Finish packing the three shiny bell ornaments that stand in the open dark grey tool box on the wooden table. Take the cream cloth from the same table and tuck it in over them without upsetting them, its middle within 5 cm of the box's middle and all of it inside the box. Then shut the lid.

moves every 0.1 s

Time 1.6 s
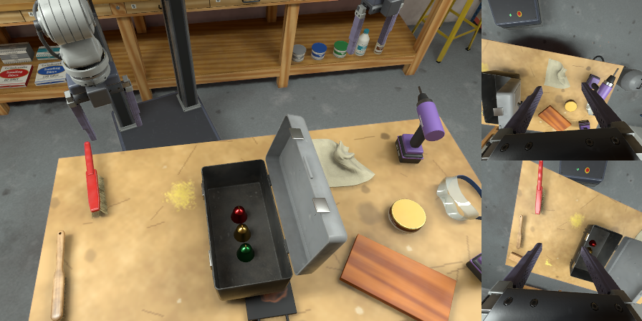C555 R437639362500600500592500540080e427576385 L576639428500600500592500540080e557576445

R499499500 L499499500
R500499500498500499500 L499499494500501500500
R500499499494500497500 L499499483500503500500
R500497498489500495500 L500499468500506500500
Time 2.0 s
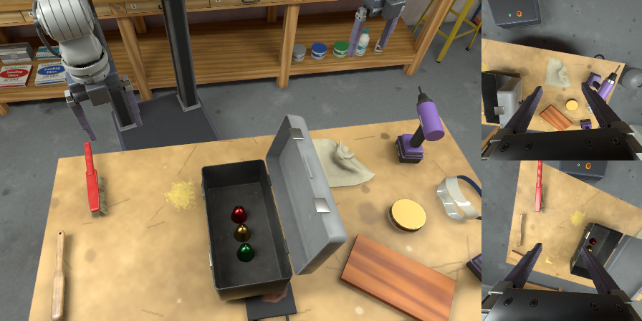C555 R437639362501600497592500540080e426576386 L576639426500600500592500539080e557576443

R500495497485500493500 L500499455500508500500
R501492496482500492500 L500499452500509500500
R501489496480500492500 L500499459500508500500
R501485497480500492500 L500499475
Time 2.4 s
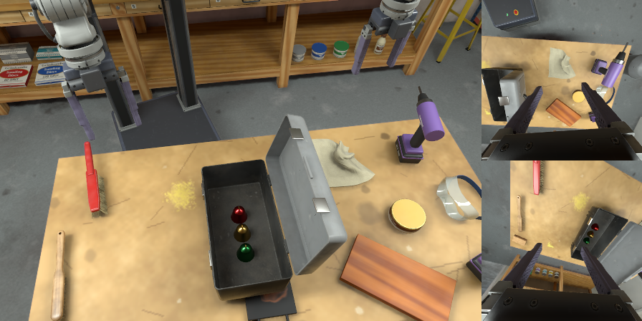C555 R437636360512595473592500540080e421576398 L576639408500600501596500528080e559576427

R501482498480500491500 L500499489
R500479498480500491500
R500476498480500491500
R499477499483500492500
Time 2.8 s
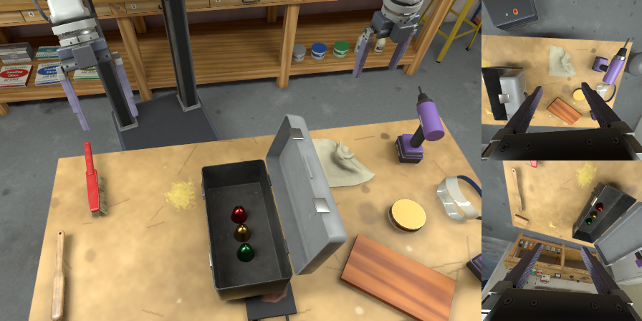C555 R438629359522583449592500540080e415576412 L576639406500600500596500527080e559576424

R499480499486500494500
R499486500491500496500
L499499500
hold
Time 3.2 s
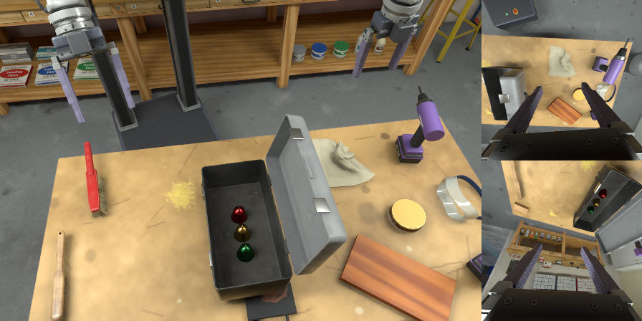C555 R438624359526576441592500540080e411576419 L576639406500600500596500528080e559576424

hold
hold
hold
hold
L499499501
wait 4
R499501500 L500501501
R499504500e500505500 L499504501e500505501
R499509500e500510500 L499509501e500510501
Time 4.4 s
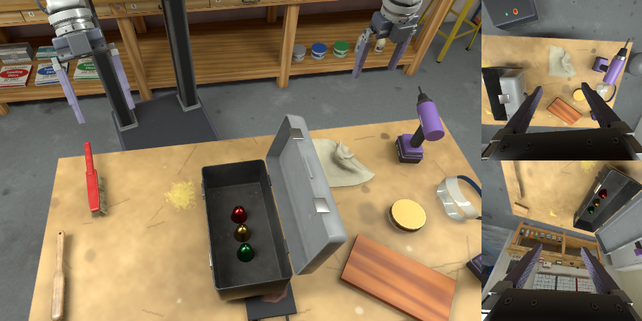C555 R438625359526577441592500540080e411577419 L576640406500600500596500528080e559577425

R500513501e500514500 L499512500e499514501
R500517501e500518500 L500517500e500518500
R500520501e500521500 L500520500e500521500
R499524500e500523499 L500524501e500523501
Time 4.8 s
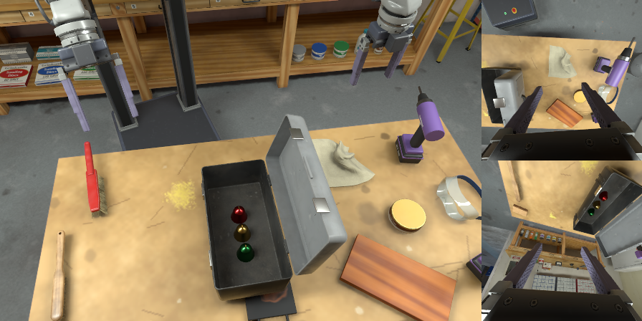C555 R438631359526577441592500540080e411583419 L576646406500600500596500528080e559583425

R499527500e501525498 L499527501e499525501
R499531500e502526496 L499531501e499526501
R499531500e502525497 L499531500e499525500
R500528500e501525499 L500530500e500525500
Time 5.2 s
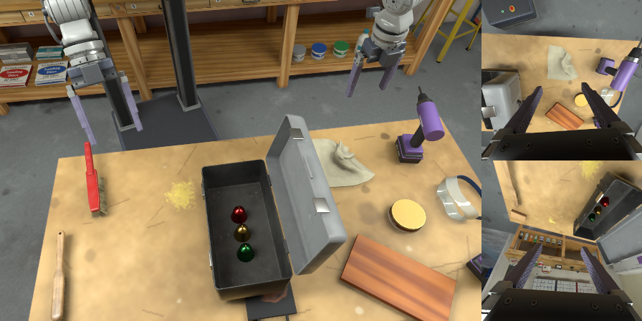C555 R438642359525578442592500540080e412593418 L576656406500600500596500528080e559593425

R499528501e500525500 L500531500e500525500
R499528501e501525500 L499531500e500525501
R499528501e500525499 L499531501e499525501
R500528500e501525499 L499531500e499525501
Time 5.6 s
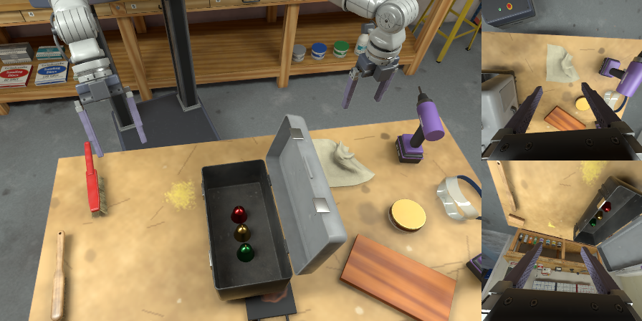C555 R438652359525578442592500540080e412603418 L576666406500600500596500528080e559603425

R500528500e501525499 L500531500e500525501
R500528500e501525499 L500531500e500525500
R499528501e500525500 L499531501e499525501
R499528501e500525500 L499531501e499525501
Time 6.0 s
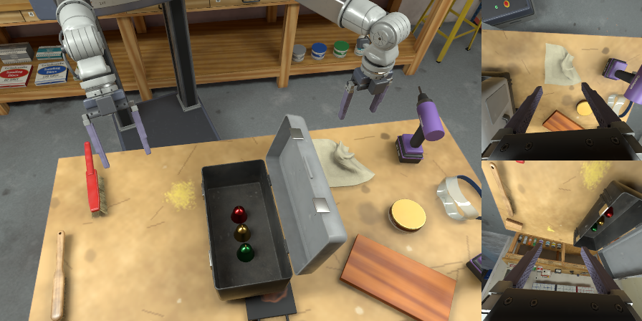C555 R438662359525578442592500540080e412613418 L576676406500600500596500528080e559613425

R499528501e500525499 L499531501e499525501
R500527500e500525500 L500530500e500525500
R500527500e501525499 L500530500e500525500
R500528500e501525499 L500531500e500525500
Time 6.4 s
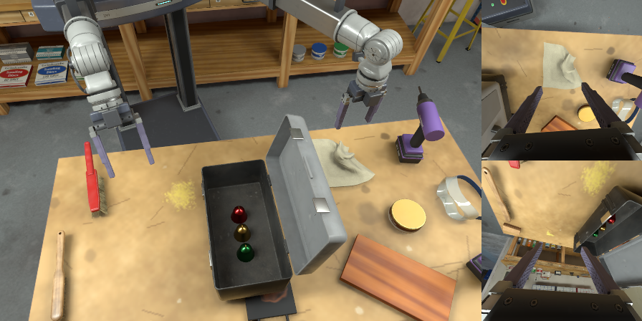C555 R438672359525578442592500540080e412623418 L576686406500600500596500528080e559623425

R499528500e500525499 L499531500e499525501
R499528500e500525499 L499531501e499525501
R499528501e500525500 L499531500e499525501
R500528501e501525500 L500530501e500525501
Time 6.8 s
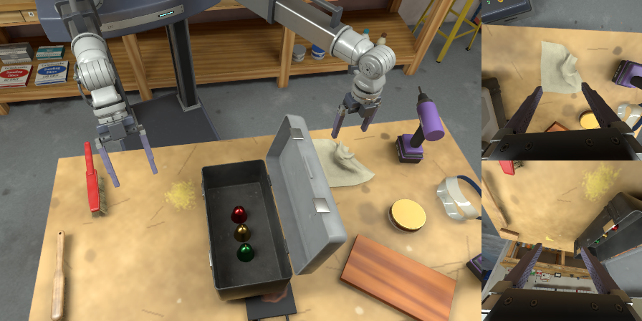C555 R438682359525578442592500540080e412633418 L576696406500600500596500528080e559633425

R500529501e501525499 L500532500e500525500
R500528500e501525499 L500531500e500525501
R499528500e500525499 L499531500e499525500
R499528500e500525499 L499531500e499525501
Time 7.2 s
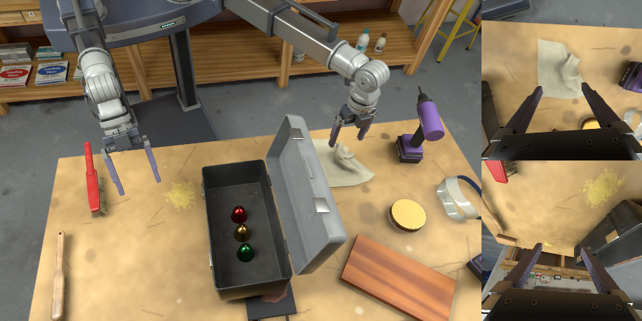C555 R438692359525578442592500540080e412643418 L576706406500600500596500528080e559643425

R499528501e500525500 L499531501e499525501
R500528501e500525500 L500531501e500525501
R500528500e500525500 L500530501e500525501
R500528500e500525499 L500531500e500525500
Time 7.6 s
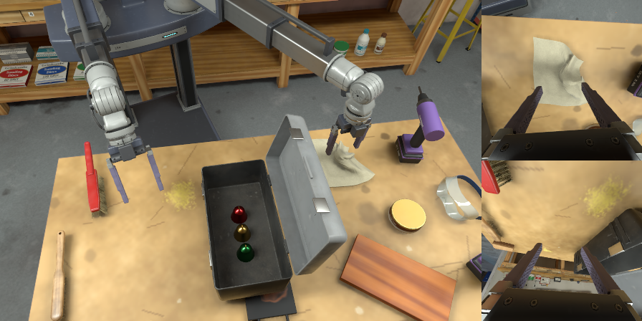C555 R438702359525578442592500540080e412653418 L576716407500600500596500528080e559653425

R499528500e500525500 L499530500e500525500
R499526501e500525501 L499529500e499525500
R499523500e499525503 L499526500e499525501
R500519500e499523503 L500521500e500523500
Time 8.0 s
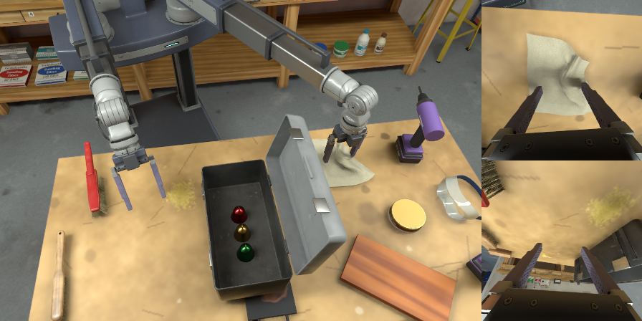C555 R438712359525577442592500540080e412663418 L576726406500600500596500528080e559663425

R500514500e499517502 L500515500e500517501
R500508501e500510501 L500509501e500510501
R499504501e500505501 Le500505501
L500501501
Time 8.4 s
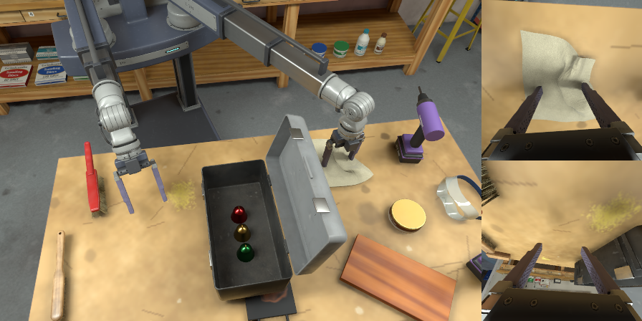C555 R437716359526576441592500540080e411668419 L576730406501600500596499527080e559668424

hold
hold
hold
L500501501500500502490
L500500501500500502490
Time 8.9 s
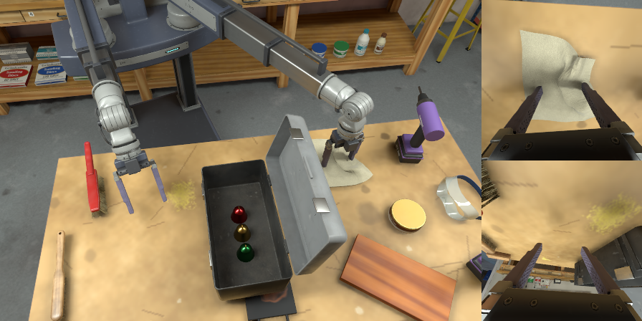C555 R437716359526577441592500540080e411668419 L576731406502600500596498527080e558668424

L500500501500500502490
L500500500499500502490
L498500499499500502490
L497500499500500502490
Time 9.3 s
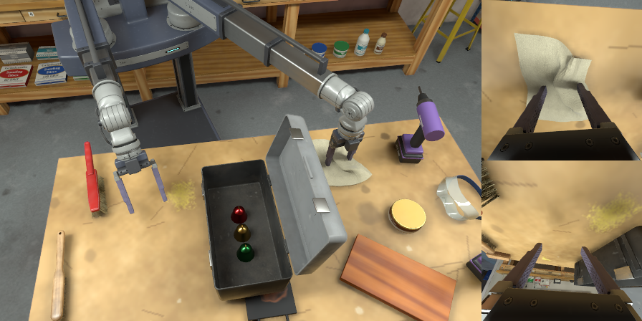C555 R437716359526577441592500540080e411668419 L577731407502600500596498527060e558668425

L497500499500500502490
L497500499500500503490
L497500499499500503490
L498500499499500502490
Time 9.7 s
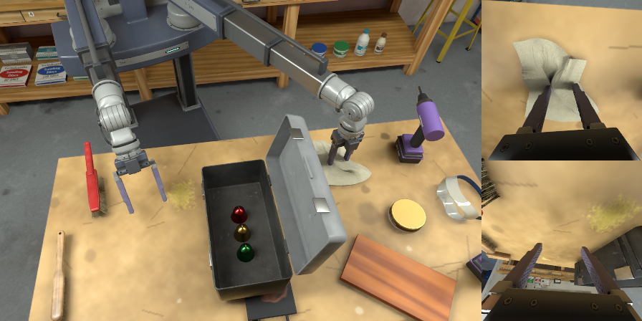C555 R437716359526577441592500540080e411668419 L576730407502600500596498527043e559668425

L498500499499500502490
L498501499500500502490
L498501499500500502490
L499501499500500502490
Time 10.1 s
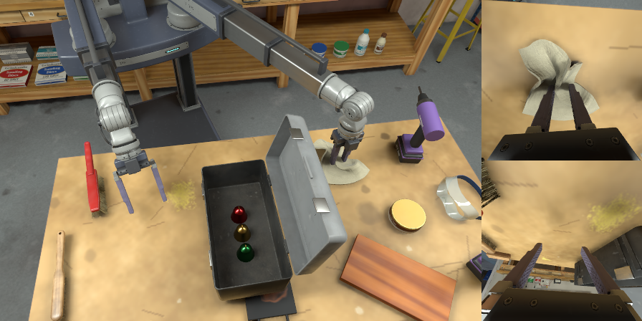C555 R437716359526577441592500540080e411668419 L576730407502600500596498527027e558668425

L498501499499501502490
L498501499500501502490
L498501499500500501490
L498501499500500502490
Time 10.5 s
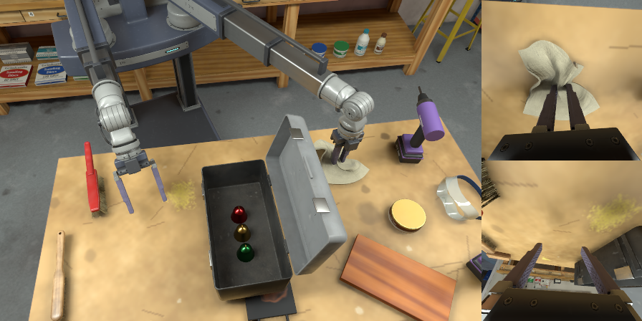C555 R437716359526577441592500540080e411668419 L576730407502600500596498527017e559668425

L498501499500500502491
L498501499500500502492
L498501499500500502492
L499501499500500502492
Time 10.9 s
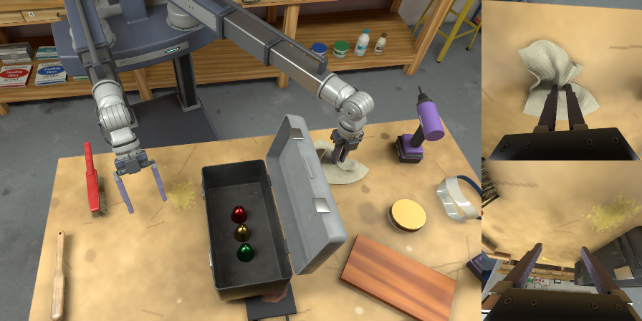C555 R437716359526577441592500540080e411668419 L576730407502600500596498527015e558668425

L499501499500500502493
hold
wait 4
R501499499 L498500499
R501496499e500495500 L498496499e501495500
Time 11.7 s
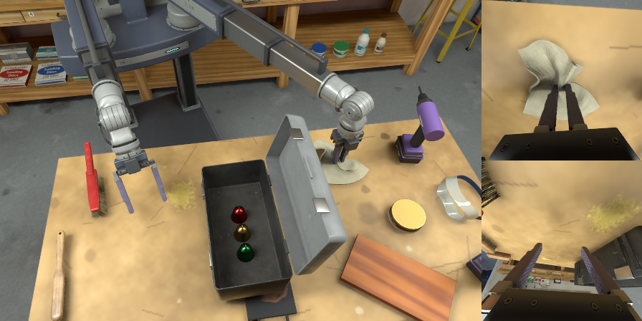C555 R437716359526576441592500540080e411668419 L576730407502600500596498527014e558668425

R501490499e500489500 L499490499e501489500
R501483500e500483500 L499483499e502483500
R500476500e500478501 L500476500e501478500
R499470501e499475503 L499469501e500475501
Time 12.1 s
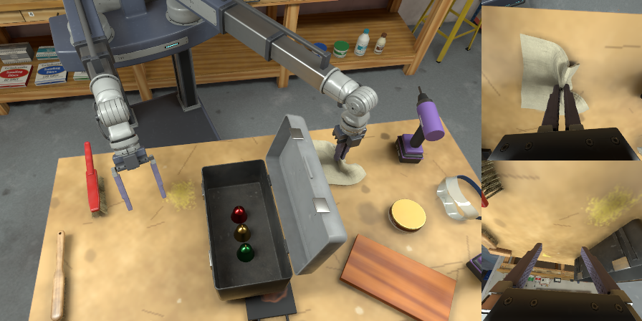C555 R438711359526577441592500540080e411663419 L576725406500600500596500527008e559663425

R499466500e499474504 L499466501e500474501
R499468500e499474503 L499467500e500474501
R500469500e499475502 L500466500e500475500
R500470500e500475501 L500467500e500475500
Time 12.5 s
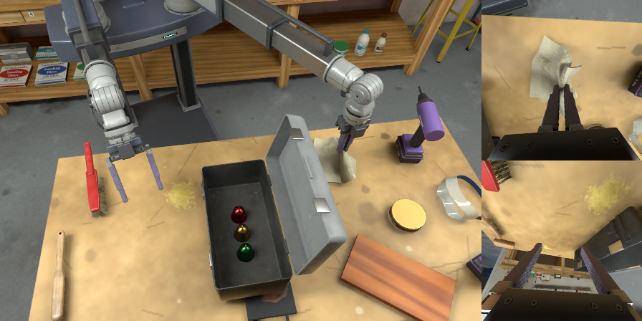C555 R437700359526576440592500540080e411652419 L576715406500600500596500527008e559652425

R500469501e500475502 L500466501e500475501
R499470501e500475501 L499467501e499475501
R499470500e500475501 L499467500e499475500
R499469500e500475500 L499466500e499475500
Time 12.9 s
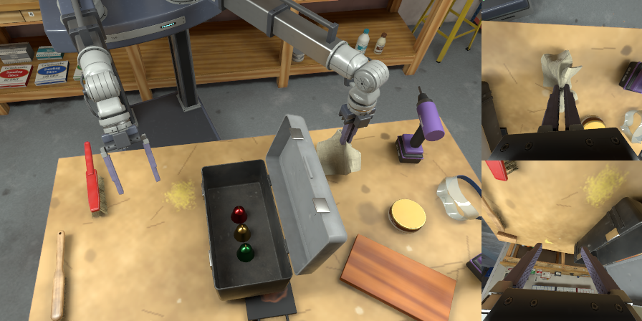C555 R437690359526575440592500540080e411642420 L576705406500600500596500527008e559642425

R500470500e500475500 L500467500e500475500
R500470501e500475501 L500466501e500475501
R500471500e500475500 L500467500e500475500
R499470500e500475501 L499466500e500475500
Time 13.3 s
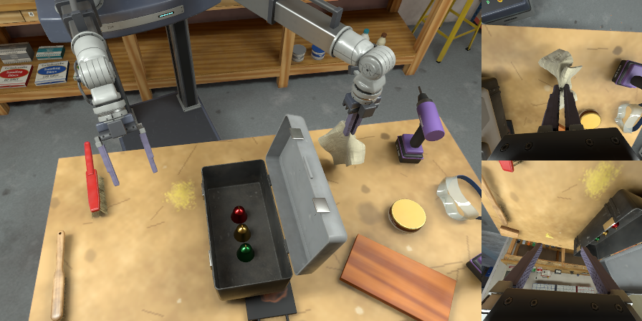C555 R438680359526575440592500540080e411632420 L576695406500600500596500527008e559632425

R499470500e500475500 L499467500e499475500
R499470501e500475501 L499467501e499475501
R500472501e501475500 L500469501e500475500
R500477500e502475497 L500473500e500475500
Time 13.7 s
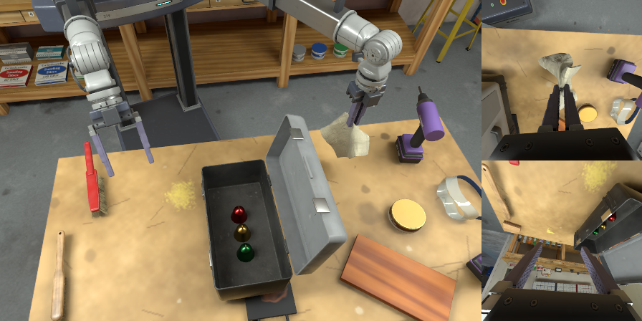C555 R438670359526575440592500540080e411622420 L576685406500600500596500527008e559622425

R500483500e502481497 L500480500e500481500
R499491500e501490498 L499489500
R499497501
hold
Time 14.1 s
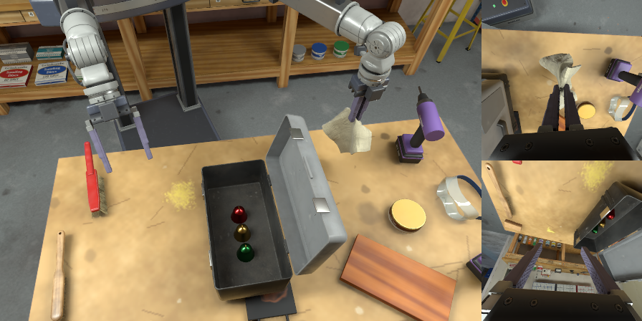C555 R438666359526577441592500540080e411617419 L576680406500600500596500527008e559617425

hold
hold
hold
hold
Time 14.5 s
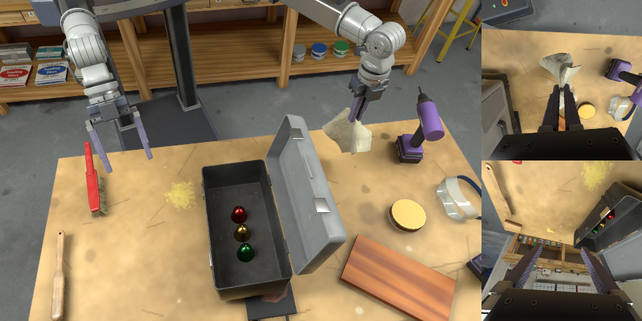C555 R438666359526577441592500540080e411618419 L576680406500600500596500527008e559618425

hold
hold
hold
hold
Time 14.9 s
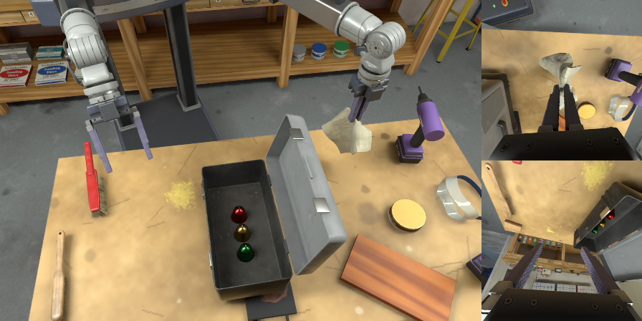C555 R438666359526577441592500540080e411618419 L576680406500600500596500527008e559618425

hold
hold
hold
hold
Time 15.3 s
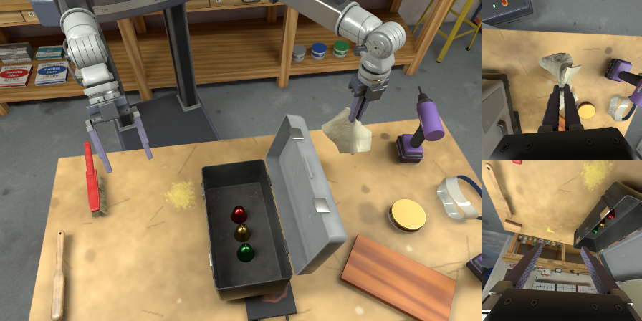C555 R438666359526577441592500540080e411618419 L576680406500600500596500527008e559618425

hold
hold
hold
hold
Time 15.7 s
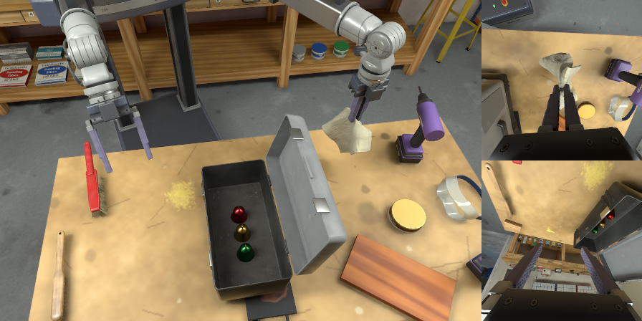C555 R438666359526577441592500540080e411618419 L576680406500600500596500527008e559618425

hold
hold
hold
L490499506500501500500
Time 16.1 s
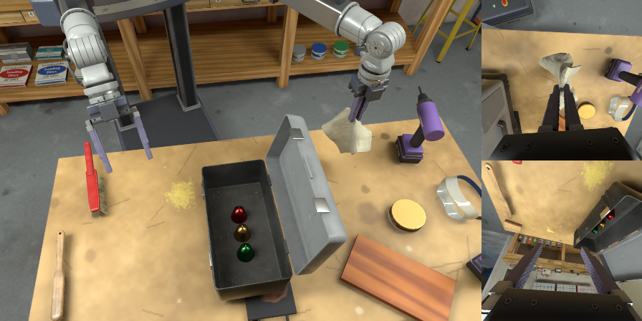C555 R438666359526577441592500540080e411618419 L576680406500600500596500527008e559618425

L479499513501501500500
L463499521502502500500
L453498526502502500500
L445499527502503500500
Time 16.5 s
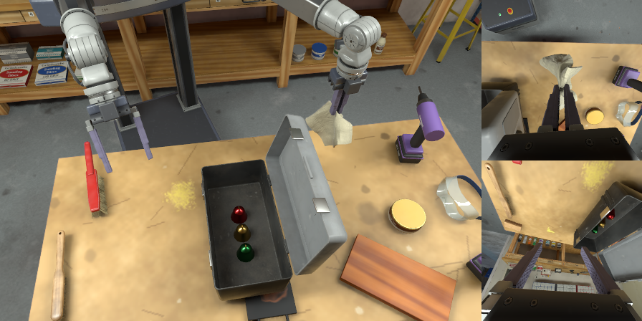C555 R438666359526577441592500540080e411618419 L562680414500600502597499525008e548618430

L443499526503502500500
L441499522502503501500
L442499518502502501500
L440499513501503501500
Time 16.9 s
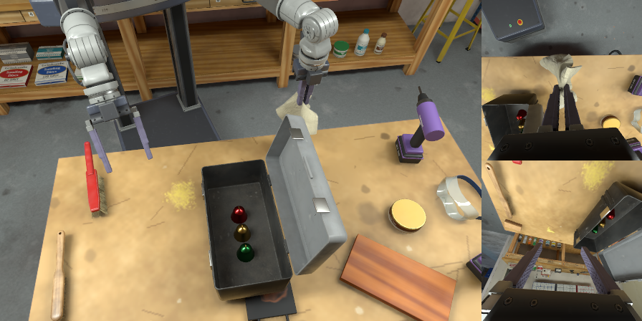C555 R438666359526577441592500540080e411618419 L540680422500600505598499521008e528618439

L439499509500502501500
L439499503499502501500
L440499497498502500500
L441499488498502500500
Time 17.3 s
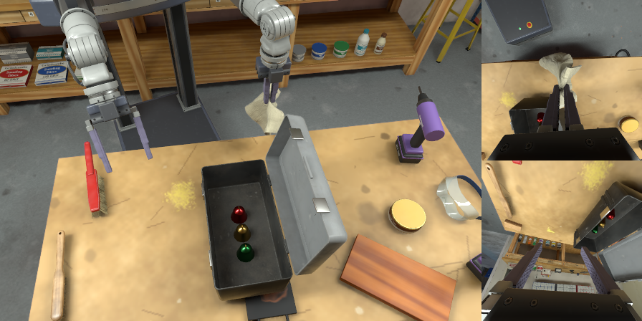C555 R438666359526577441592500540080e411618419 L517680423500600504598499519008e507618442

L444499480497502500500
L451499468497502501500
L458499458
L471499449498501500500
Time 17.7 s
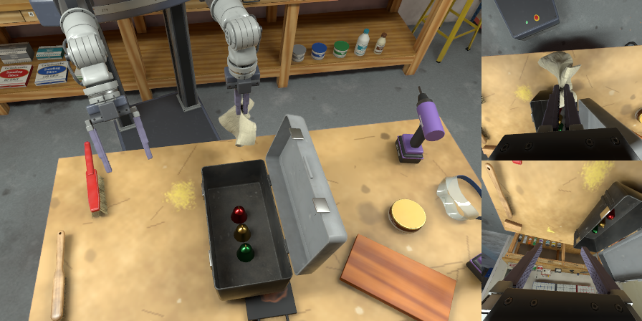C555 R437666359526577441592500540080e411618419 L499680410500600501599500517008e491618435

L482499443
L493499440
L500499440
L506499441
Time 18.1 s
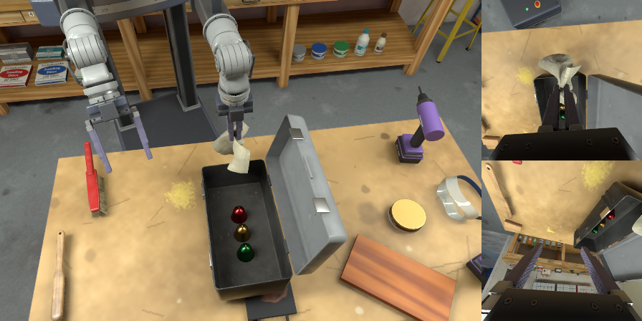C555 R437666359526577441592500540080e411618419 L496680390500600500599500516008e489618414

L508499441501500500500
L509499440
L510499440
L510499441
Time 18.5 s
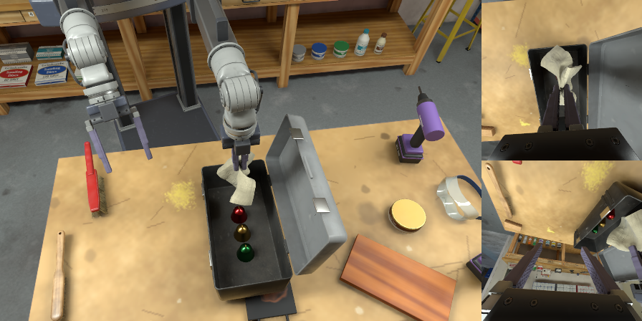C555 R437666359526577441592500540080e411618419 L500680364500600501599500516008e492618391

L509499443499500500500
L507499452
L505499464
L502499480499500500500
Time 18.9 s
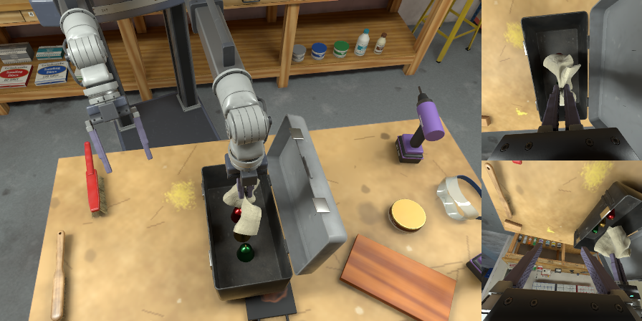C555 R437666359526577441592500540080e411618419 L502680348500600501599500516008e495618372

hold
hold
hold
hold
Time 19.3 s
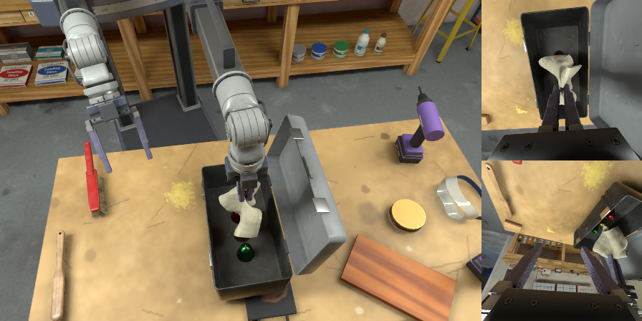C555 R437666359526577441592500540080e411618419 L502680346500600500599500516008e496618370

hold
hold
hold
hold
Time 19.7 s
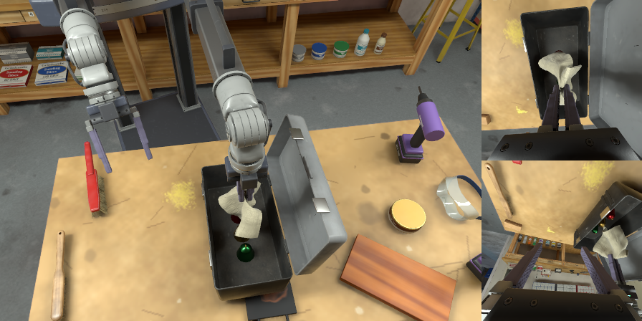C555 R437666359526577441592500540080e411618419 L502680346500600500599500516008e496618370

hold
hold
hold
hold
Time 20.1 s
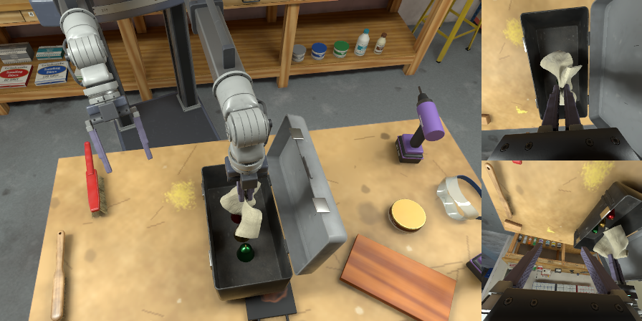C555 R437666359526577441592500540080e411618419 L502680346500600500599500516008e496618370

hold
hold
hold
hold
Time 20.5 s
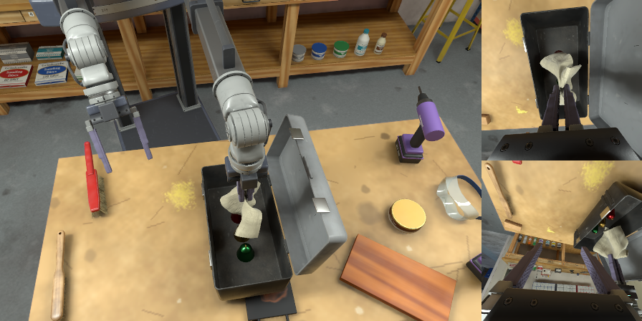C555 R437666359526577441592500540080e411618419 L502680346500600500599500516008e496618370

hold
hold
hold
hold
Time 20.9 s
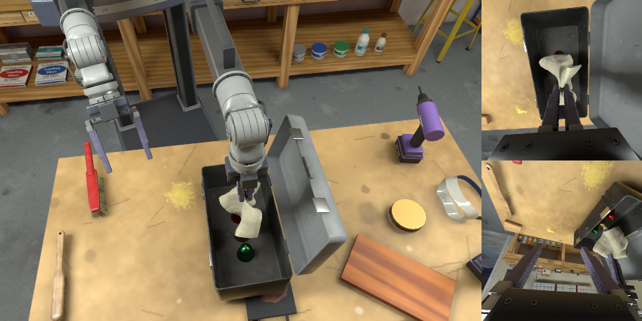C555 R437666359526577441592500540080e411618419 L502680346500600500599500516008e496618370

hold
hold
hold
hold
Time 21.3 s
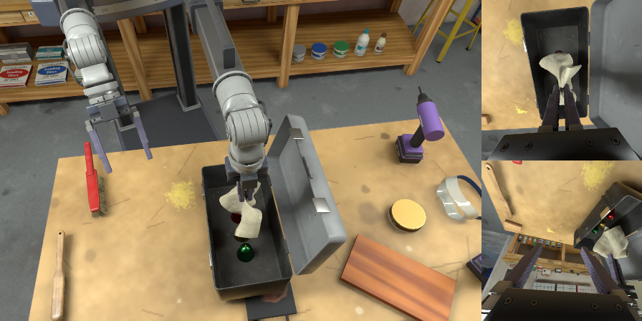C555 R437666359526577441592500540080e411618419 L502680346500600500599500516008e496618370

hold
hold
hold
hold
